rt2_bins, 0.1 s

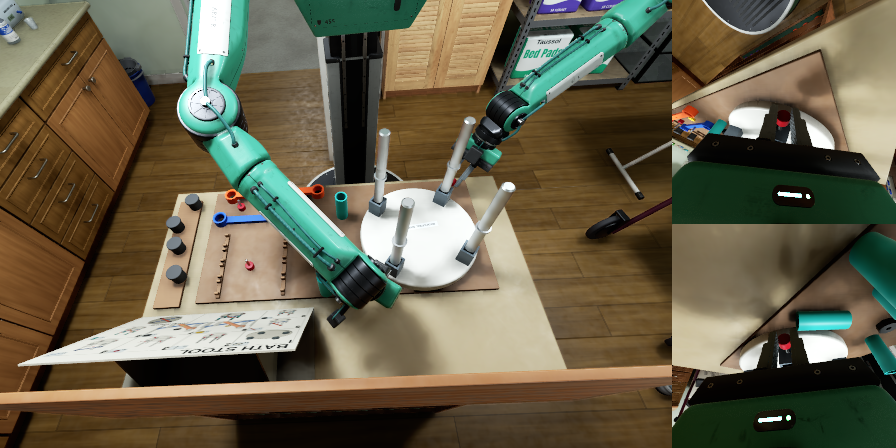R 637 -21 69, -32 27 -91, -65 -76 0, 18. L 353 227 65, 18 -43 -88, 66 72 -22, 19. Base. Camera 916 -107 766, -54 0 -84, 8 100 -5

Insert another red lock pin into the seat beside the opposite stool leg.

0 126 129 128 128 128 128 254 129 127 128 128 128 128 255 128 128 128
